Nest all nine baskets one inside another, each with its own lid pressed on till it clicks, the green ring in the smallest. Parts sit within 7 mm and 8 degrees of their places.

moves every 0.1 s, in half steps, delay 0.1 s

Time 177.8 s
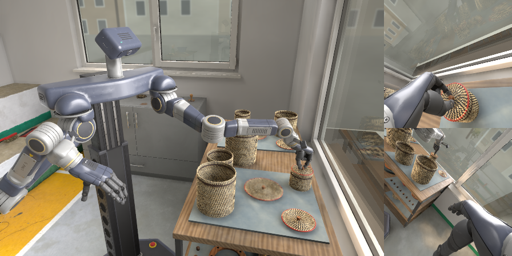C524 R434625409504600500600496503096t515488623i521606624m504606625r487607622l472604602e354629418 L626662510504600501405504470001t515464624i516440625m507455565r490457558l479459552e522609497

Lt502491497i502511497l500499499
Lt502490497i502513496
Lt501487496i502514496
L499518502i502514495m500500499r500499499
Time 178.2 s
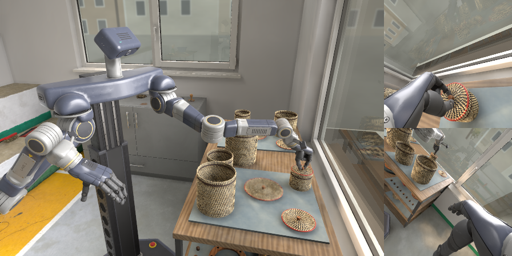C524 R434625409504600500600496503096t515488623i521606624m504606625r487607622l472604602e354629418 L626662510504600501405504470001t515464624i516440625m507455564r490457557l478458551e522609497

L500502506e497492497
L498480513t502487496
L491456538
L483440566t501491497i501509497
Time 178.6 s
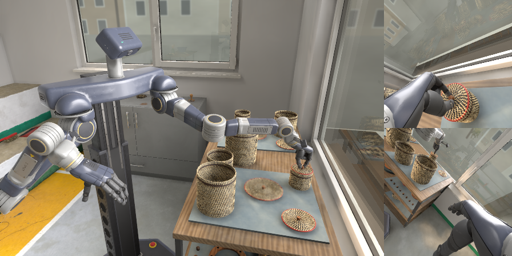C524 R436626409503600500600497503096t515488623i521606624m504606625r487607622l472604602e354629418 L626658514503600501405503470001t515464624i516441625m507455563r490457556l478458551e521605496

L477450589t501492498i501507498
L475466604t501493498i501506498e511470507
L477478610t501492498i501507498e517472516
L479480607t501490497i501509498e524476524
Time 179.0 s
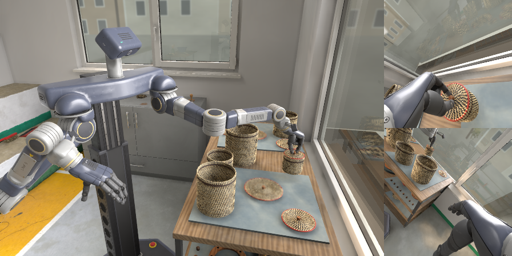C524 R435625409503600500600497503096t515488623i521606624m504606625r487607622l472604602e354629418 L621650534503600501405503470001t515464624i516440625m507455563r490457556l478458551e523599497

L479482603t501489496i502511497e525478528
L479484594t501488496i502512496e523484528
L483486574t501486495i502514495e518488524
L488488550e514488519
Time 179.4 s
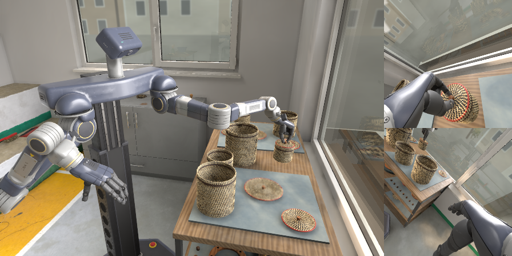C524 R435625409503600500600497503096t515488623i521606624m504606625r487607622l472604602e354629418 L617647554503600501405503470000t515463624i516440625m507455563r490457556l478458551e528595503

L493492525t502486495
L497496509
hold
hold
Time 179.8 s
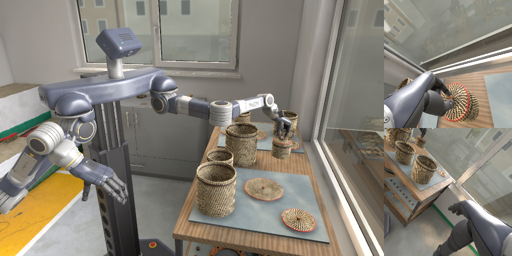C524 R435625409503600500600497503096t515488623i521606624m504606625r487607622l472604602e354629417 L617647558503600501405503470000t515463624i516440625m507455563r490457556l478458551e529594504

hold
B500501501
B497508506
B492520516
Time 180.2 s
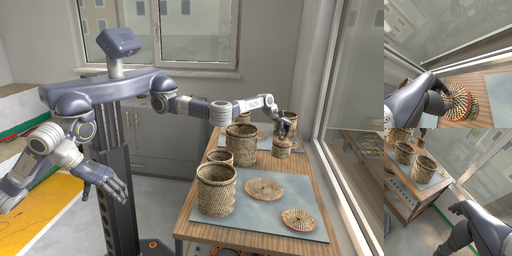C524 R436626410504600501600496504096t515488623i521606624m504606625r487607622l472604602e355629418 L617646559503600501405503470000t515463624i516440625m507455563r490457556l478458551e530594506

B486533526
B481543534
B478550540
B476554543
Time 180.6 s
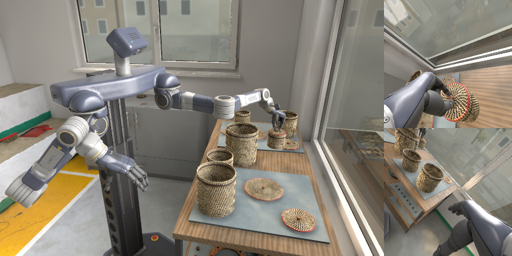C524 R453625431503600501599497514096t515488623i521606624m504606625r487607622l472604602e372629431 L618647598503600501408503460000t515463624i516440625m507455563r490457556l478458551e537594536

B476554543
B478550540
B482543535
B486533528
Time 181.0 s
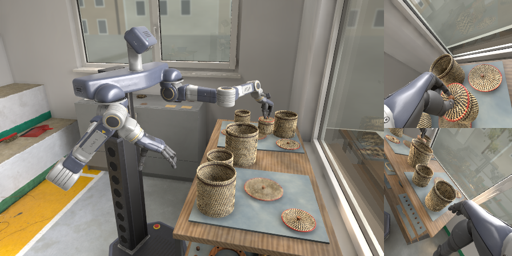C524 R471625460503600501597497525096t515488623i521606624m504606625r487607622l472604602e391629449 L615647645503600501414503450000t515463624i516440625m507455563r490457556l478458551e542594572

B491522518
hold
hold
hold
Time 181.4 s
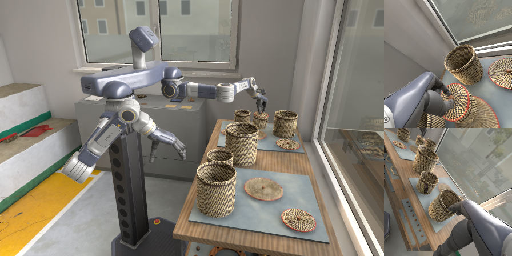C524 R476625467503600501596497529096t515488623i521606624m504606625r487607622l472604602e395629454 L613647657503600501415503447000t515463624i516440625m507455563r490457556l478458551e542594582

L496496498
hold
hold
hold
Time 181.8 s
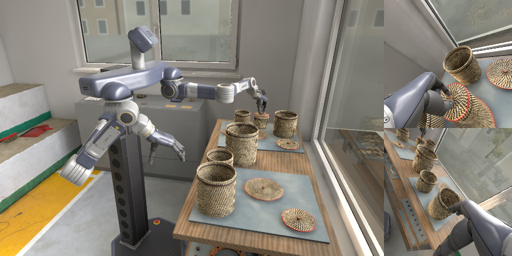C524 R475625466503600501596497528096t515488623i521606624m504606625r487607622l472604602e395629454 L613647656503600502415503447000t515463624i516440625m507455563r490457556l478458551e542594582

hold
hold
hold
hold
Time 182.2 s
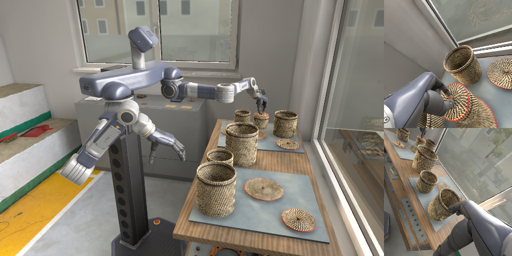C524 R475625466503600501596497528096t515488623i521606624m504606625r487607622l472604602e395629454 L613647656503600502415503447000t515463624i516440625m507455563r490457556l478458551e542594582

hold
L491484514500498500500
L483466529500496500500e504480512
L476446545500494500500e507466524
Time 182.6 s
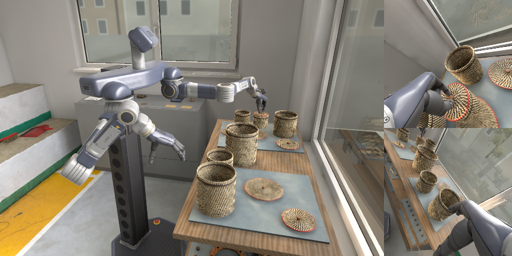C524 R476625466503600501596497528096t515488623i521606624m504606625r487607622l472604602e395629454 L612643659502600502416503446000t515463624i516440625m507455563r490457556l478458551e543592583

L468436557500492500500e507466528
L461438572500492500500e510468542
L457444582500492498500e510470550
L452466590500490500500e510480560
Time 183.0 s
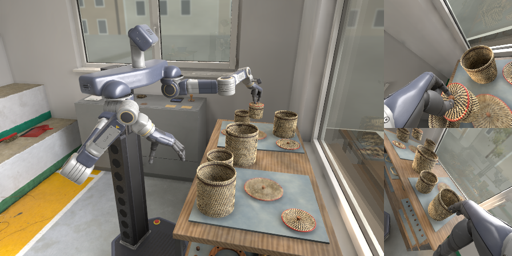C524 R475625466503600501596497528096t515488623i521606624m504606625r487607622l472604602e395629455 L604631674503600502420504441000t515463624i516440625m507455563r490457556l478458551e545585591

L450482594500490500500e509486564
L452490590500490500500e507492564
L455494584500492500500e502494558
L465496565500494500500
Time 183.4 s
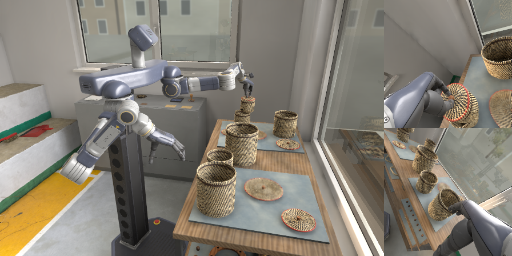C524 R475625466503600501596497528096t515488623i521606624m504606625r487607622l472604602e395629454 L594628694502600502424503435000t515463624i516440625m507455563r490457556l478458551e546582605

L476496543500496498500
L487496521
hold
hold
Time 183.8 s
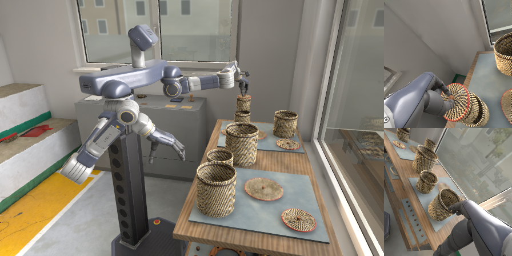C524 R475625466503600501596497528096t515488623i521606624m504606625r487607622l472604602e395629454 L591628700503600502425503434000t515463624i516440625m507455563r490457556l478458551e546582610

hold
hold
hold
hold
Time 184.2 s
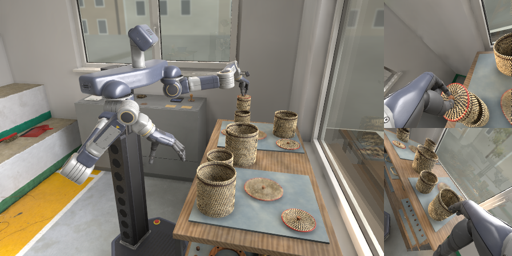C524 R475625466503600501596497528096t515488623i521606624m504606625r487607622l472604602e395629454 L591628699503600502425504434000t515463624i516440625m507455563r490457556l478458551e546582610

hold
hold
hold
L494508500500500498500
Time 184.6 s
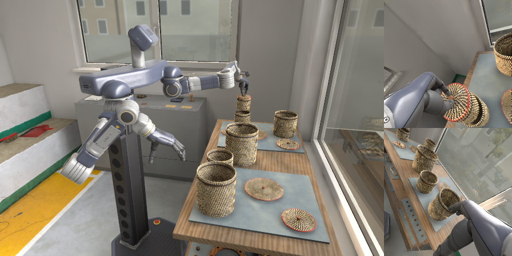C524 R475625466503600501596497528096t515488623i521606624m504606625r487607622l472604602e395629454 L591628699503600502425504434000t515463624i516440625m507455563r490457556l478458551e546582610

L492520500500500496500
L492526500500500496500
L494524500
L494522500502500498500
